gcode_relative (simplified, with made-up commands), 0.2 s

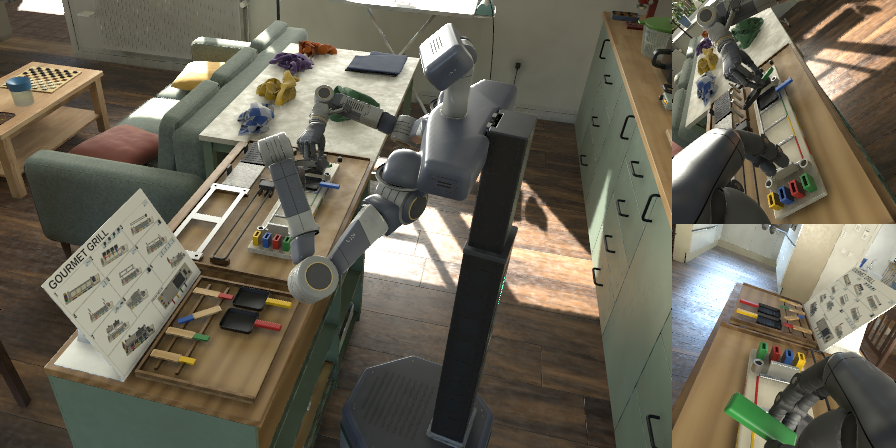R 490 -187 168, -27 28 -92, 12 96 25, 12, tips 15 34 124, 23 60 125, 6 61 126, -10 43 56, -22 42 50. L 360 220 300, 0 0 -100, -25 97 0, 83, tips 15 3 124, 24 -96 125, 7 -96 125, -10 -40 66, -21 -39 59. Base. Camera -255 1375 1154, 32 -75 -58, -91 -41 3

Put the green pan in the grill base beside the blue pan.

T1 G91 G1 X-1.6 Y1.0 Z-7.8 A-4.4 B-5.6 C4.2 S0.0
T2 G91 G1 X0.4 Y-0.3 Z-0.1 A0.0 B0.0 C0.0 S83.3
